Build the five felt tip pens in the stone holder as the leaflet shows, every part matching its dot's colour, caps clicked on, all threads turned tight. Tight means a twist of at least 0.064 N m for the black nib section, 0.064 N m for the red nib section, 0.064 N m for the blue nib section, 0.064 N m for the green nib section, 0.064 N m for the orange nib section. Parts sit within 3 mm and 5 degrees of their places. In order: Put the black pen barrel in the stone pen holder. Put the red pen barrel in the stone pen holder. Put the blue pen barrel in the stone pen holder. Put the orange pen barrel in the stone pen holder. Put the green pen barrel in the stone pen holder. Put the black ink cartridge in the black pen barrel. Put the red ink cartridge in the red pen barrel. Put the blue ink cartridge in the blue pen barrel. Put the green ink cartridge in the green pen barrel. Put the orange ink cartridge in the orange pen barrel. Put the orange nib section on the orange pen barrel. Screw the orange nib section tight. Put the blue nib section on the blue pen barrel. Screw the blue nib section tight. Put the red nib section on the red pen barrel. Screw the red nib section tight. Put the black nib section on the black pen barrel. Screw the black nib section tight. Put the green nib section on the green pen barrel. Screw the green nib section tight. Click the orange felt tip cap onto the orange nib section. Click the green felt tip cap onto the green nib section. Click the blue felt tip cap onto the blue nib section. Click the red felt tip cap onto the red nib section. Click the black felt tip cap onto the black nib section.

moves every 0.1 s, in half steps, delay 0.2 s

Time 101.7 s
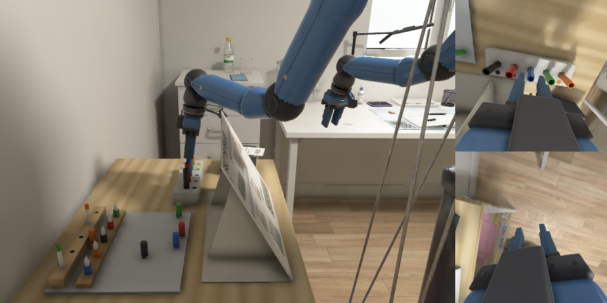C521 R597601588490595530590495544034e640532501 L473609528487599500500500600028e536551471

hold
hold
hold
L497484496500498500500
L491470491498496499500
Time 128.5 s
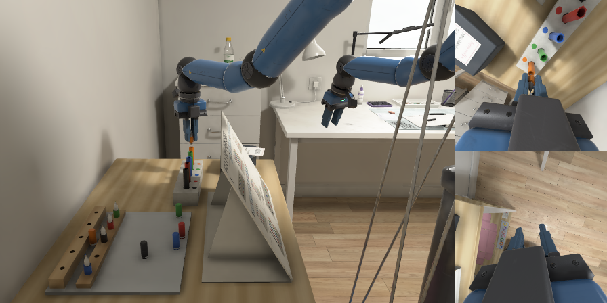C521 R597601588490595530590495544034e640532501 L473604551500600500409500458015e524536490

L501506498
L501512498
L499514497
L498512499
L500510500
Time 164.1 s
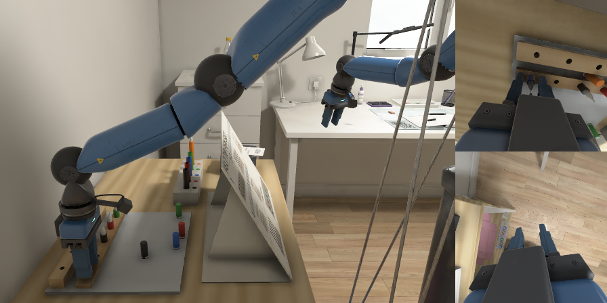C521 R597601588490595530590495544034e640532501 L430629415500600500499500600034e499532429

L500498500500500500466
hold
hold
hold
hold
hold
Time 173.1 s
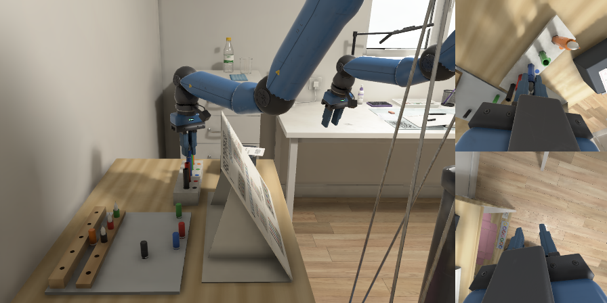C521 R597601588490595530590495544034e640532501 L473608528500600500595500531015e531548473

L500500500500616500500
L500500500502614501500
L500500500502614501500
L500500500500614500500
L500500500500616500500
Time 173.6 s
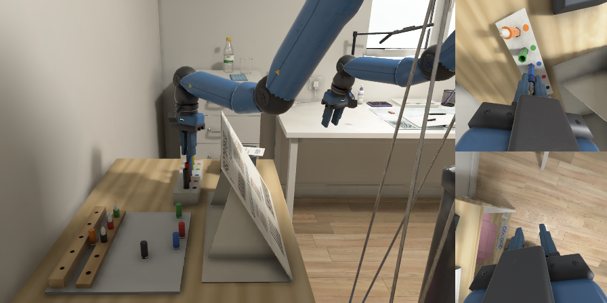C521 R597601588490595530590495544034e640532501 L473608528500600500578500438015e531548473

L500500500501616498500
L500500500501614498500
L500500500502606501510
L502500501502566501508
hold
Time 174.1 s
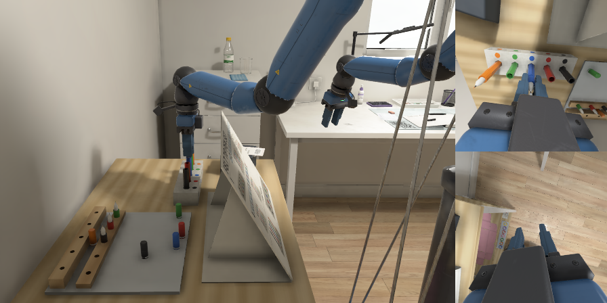C521 R597601588490595530590495544034e640532501 L473608528500600499480499402015e531548473

L500500500501504498500
L498500499501492498500
L500500500500452500500
L500498500500412500500
L501498498500394500500
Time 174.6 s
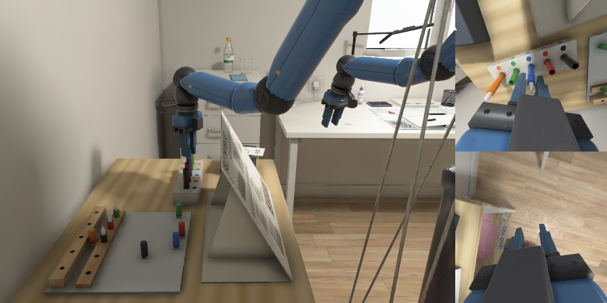C521 R597601588490595530590495544034e640532501 L473608528500600500459500409023e531548473

L501498498500390500500
L500500500500388500500
L500500500500388500500
L500500500498390499500
L500500500498390499500
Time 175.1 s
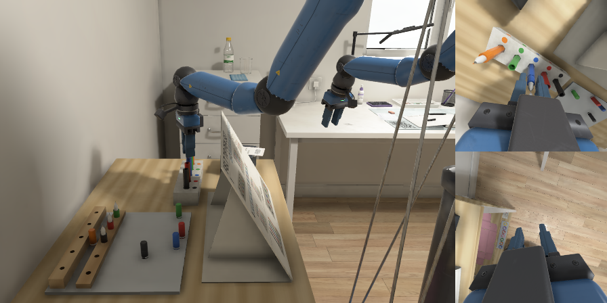C521 R597601588490595530590495544034e640532501 L473608528500600500547500412023e531549473

L500498500500390500500
L501498498500390500500
L501500498500390500500
L500500500500396500484
L500500500500426500500
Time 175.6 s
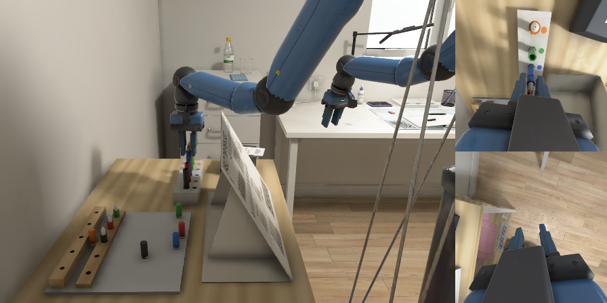C521 R597601588490595530590495544034e640532501 L473608528500600500600500508023e531549473

L500498500500458500500
L500498500500482500500
hold
hold
hold
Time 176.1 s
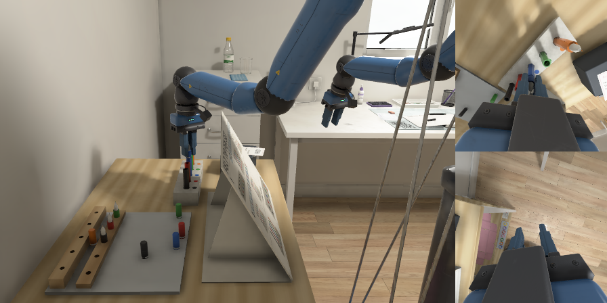C521 R597601588490595530590495544034e640532501 L473608528500600500584500554015e531549473

hold
L501500498500550500500
L501500498500598500500
L500500500500612500500
L500500500500614500500
L500500500500614500500
L500500500500614500500
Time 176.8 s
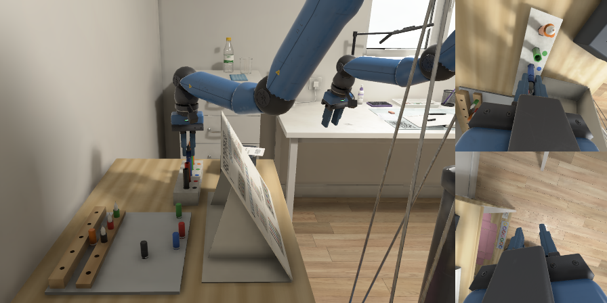C521 R597601588490595530590495544034e640532501 L473608528500600500599500488015e531548473

L500500500500614500500
L500500500502616501500
L500500500502616501500
L500500500500614500500
L500500500500614500500
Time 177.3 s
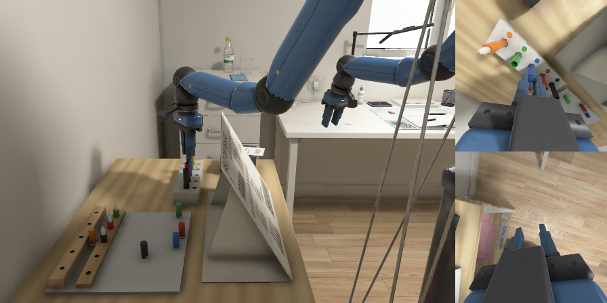C521 R597601588490595530590495544034e640532501 L473608528500600500544500410015e531548473

L500500500500606500510
L500500500502566501508
L500500500502524501500
hold
L500500500500492500500
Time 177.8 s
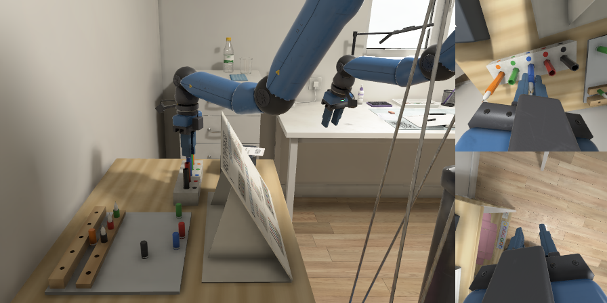C521 R597601588490595530590495544034e640532501 L473608528500600500453500412018e531549473

L500500500501452498500
L500498500500410500500
L501498498500392500500
L501500498500390500500
L500500500500390500500
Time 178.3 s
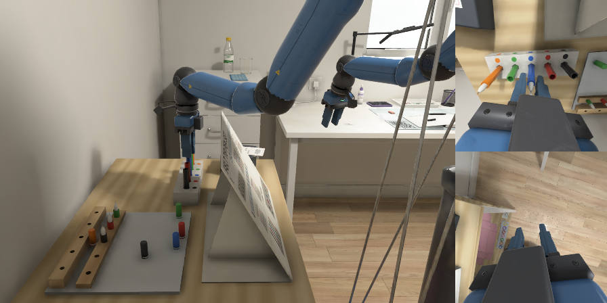C521 R597601588490595530590495544034e640532501 L473608528500600500486500401023e531549473

L500498500500390500500
L500498500500390500500
L500500500500390500500
L500500500500390500500
L500500500500390500500
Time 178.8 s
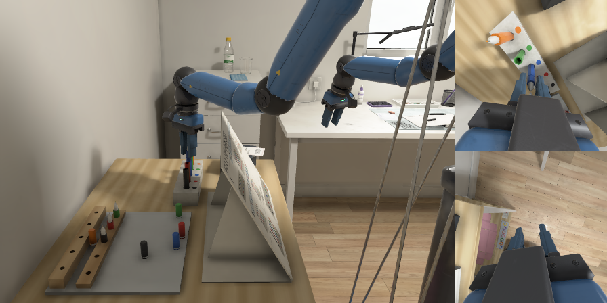C521 R597601588490595530590495544034e640532501 L473608528500600500579500439023e531549473

L500500500500390500500
L501498498500396500484
L501498498500426500500
L500500500500458500500
L500500500501482498500
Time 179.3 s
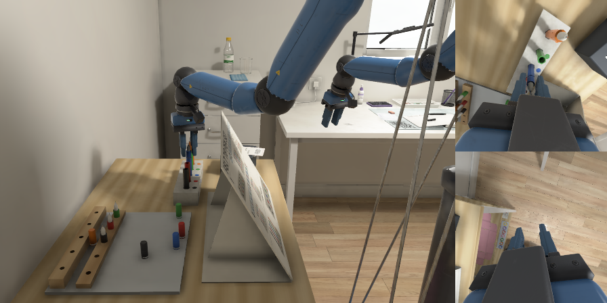C521 R597601588490595530590495544034e640532501 L473608528500600500593500537023e531549473

hold
L500500500500500500500
hold
hold
hold
L501498498500550500500
